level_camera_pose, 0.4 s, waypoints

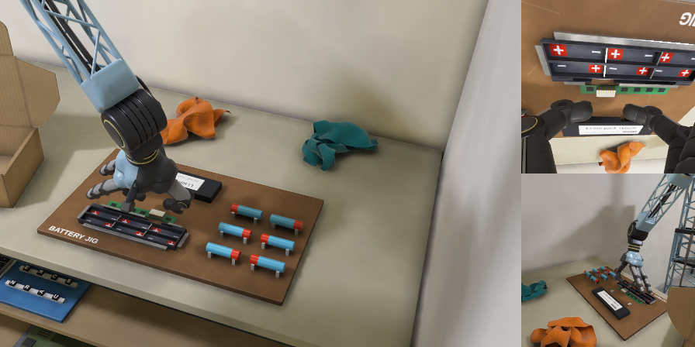R -185 782 917, 1 94 35, -96 -9 27, 39, tips 0 -33 158, 30 125 157, 0 30 160, -30 125 157. Camera 839, 3 61 80, 100 -4 0
R454695479501594535404491527039t500500500i500500500m500500500r500500500

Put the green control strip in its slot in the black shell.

R454704480501594535404491527040m500501500
